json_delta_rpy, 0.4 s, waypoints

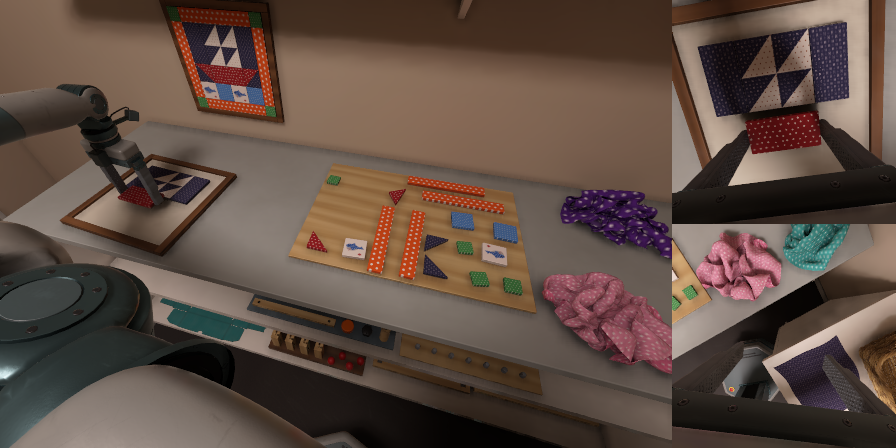R 452 -364 274, 0 0 -100, -32 -95 0, 128. L 332 845 46, 0 0 -100, 25 -97 0, 110. Base. Head 34 47. Camera 120 46 586, 57 38 -73, 56 -83 0

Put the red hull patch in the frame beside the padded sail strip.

{"right": {"position": {"x": 0.1, "y": -0.1, "z": -0.1}}, "left": {"position": {"x": 1.2, "y": -1.5, "z": -6.2}, "rotation": {"roll": -0.5, "pitch": -0.2, "yaw": 0.0}, "grip": 0.80}}
